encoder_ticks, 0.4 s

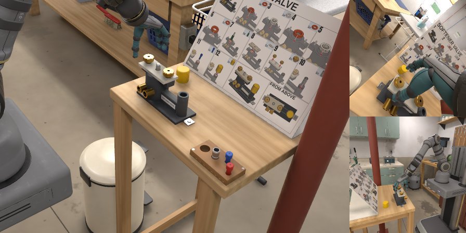R joints 19 24 42 110 -65 29 69, 528 130 126, 0 0 -100, 100 -1 0, 72, tips 13 -2 104, 20 82 106, 5 84 105. Torso joints 524. Base. Camera -52 -610 644, 54 57 -62, 77 -64 7
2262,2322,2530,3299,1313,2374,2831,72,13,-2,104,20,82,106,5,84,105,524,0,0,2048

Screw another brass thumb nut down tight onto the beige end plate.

2344,2348,2587,3306,1353,2305,2649,42,13,13,104,20,67,105,5,68,105,524,0,0,2048
